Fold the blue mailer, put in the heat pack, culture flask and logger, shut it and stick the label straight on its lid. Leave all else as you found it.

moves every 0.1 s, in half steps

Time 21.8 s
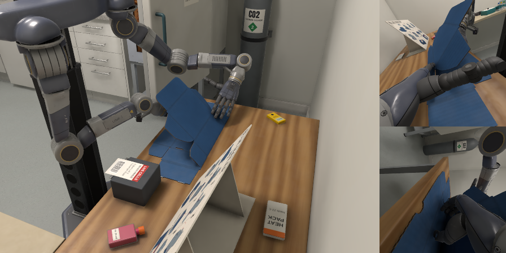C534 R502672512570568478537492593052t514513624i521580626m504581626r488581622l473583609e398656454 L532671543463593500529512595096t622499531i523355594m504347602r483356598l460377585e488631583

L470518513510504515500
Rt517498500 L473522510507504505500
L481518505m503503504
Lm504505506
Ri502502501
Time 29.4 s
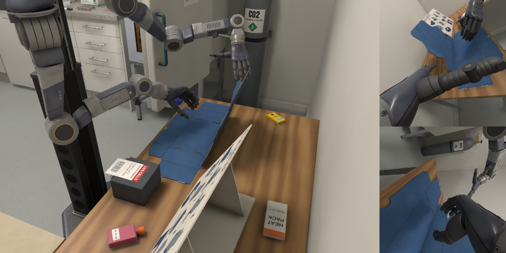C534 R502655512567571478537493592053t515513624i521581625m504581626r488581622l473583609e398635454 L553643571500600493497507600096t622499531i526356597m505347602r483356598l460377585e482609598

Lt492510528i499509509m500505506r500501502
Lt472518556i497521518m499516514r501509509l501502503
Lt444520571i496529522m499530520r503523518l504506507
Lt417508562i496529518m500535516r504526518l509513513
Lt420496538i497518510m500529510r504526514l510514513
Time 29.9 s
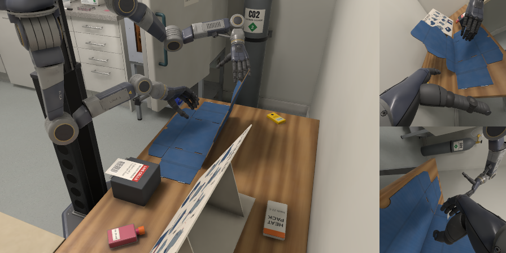C534 R502655512567571478537493592053t515513624i521581625m504581626r488581622l473583609e398635454 L553643571500600493497507600096t570520607i522385620m504375621r485376614l464383592e482609598

Lt448493516i499509504m500518504r502517507
Ll503504503
Lt492498501r500504501l502503502
R488488500503504504500 L488498490500502500500t496492501i500512501m500509500r500509501l501508504
R471464498507510509500 L470498472502510500500t498488501i500516501m500513500r500513500l501511506
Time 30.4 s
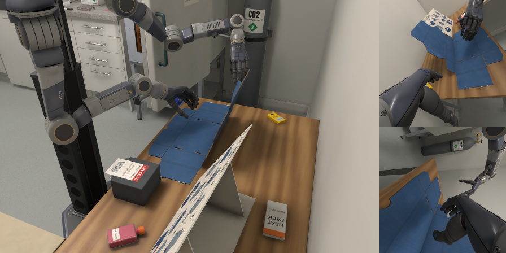C534 R501654512566572478539493592053t515513624i521581625m504581626r488581622l473583609e398635455 L552643570500600493497507600096t516512623i521397625m504395625r487394622l472396602e481609598

R458458492511518519500 L456500460502514500500t499486501i500514500m500512500r500512500
R451482483516526528500 L451500457502514500500t500489501i500512500m500512500r500511500
R450506477521532535500 L453500455502516500500i500506500m500512500r500512500l501507503
R452514475522536537500 L453500457502516500500i500506500m500512500r500512500l501508503
R454516475520534537500 L453500457502516500500t500499498i500505500m500505500r500505500l500509502
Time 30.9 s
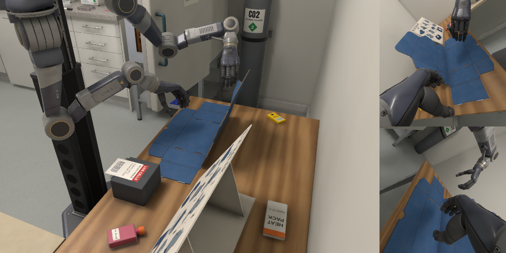C534 R488651508538590478563492577053t515513624i521581625m504581626r488581622l473583609e392636463 L540643558500600495512505599065t515496625i521415625m504415625r488415622l473408608e475616594

R451516473520534537500 L453502455500514500500t500493499m500504500r500504500
R452516475521536535500 L454502452500514500500t500499500i500502500m500501500l500505500
R451514481521536535500 L456502452502514500500t500486499i500509499m500506499
R452514491519538534500 L460502451502512500500t500496500i500501500m500501500
R456514507517542530500e482494539 L466506448500510498500t500496500i500499500e490512489
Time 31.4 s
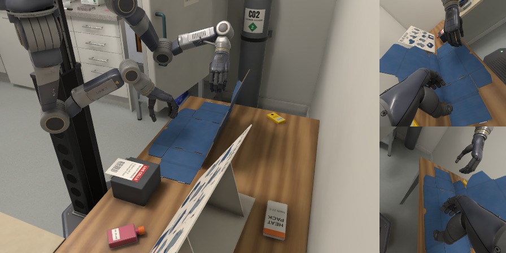C534 R474656503499600491586505551053t515513624i521581625m504581626r488581622l473583609e386635473 L529644545500600497525503597048t515486624i521424625m504421625r488419622l473416609e471621590

R459512524514546524500e479490548 L471508444499510496500
R464510542509550521500e476484556 L475508443499508496500
R464508556507550517500 L477510443499506496500
R467506564506552515500 L481512442499504494500
R474504555504542512500e483480549 L483512440501504494500
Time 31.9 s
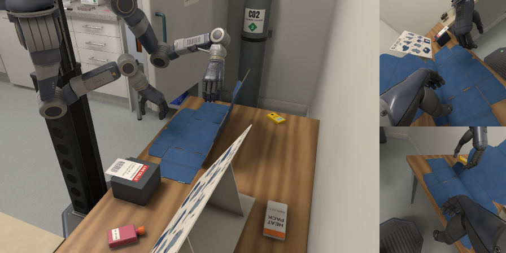C534 R463658517479598507598521507053t515513624i521581625m504581626r488581622l473583609e378629490 L523648530504600497531502595052t515487625i521420625m504420625r488419622l473417609e469624585

R486500526501520504500e496494515 L483510440499506494500
L483512440499506494500
R498500498502500500500 L483514438499504494500
L483526444499504494500
L489548457499504496500
